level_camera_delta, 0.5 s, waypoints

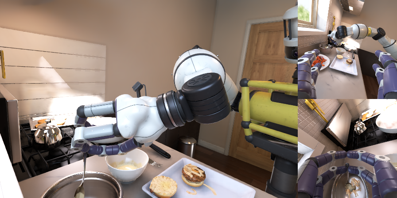R -163 207 426, -86 45 23, 47 54 70, 0, tips 29 -13 210, 29 10 210, -29 14 211, -29 -14 211. L 402 133 228, -78 7 62, 58 -28 77, 202, tips 29 117 235, 29 -117 234, -29 -117 234, -29 117 234. Camera 381, 1 19 98, 100 -7 0

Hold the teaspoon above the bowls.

R500500500t500502500i500498499m500498499r500502499
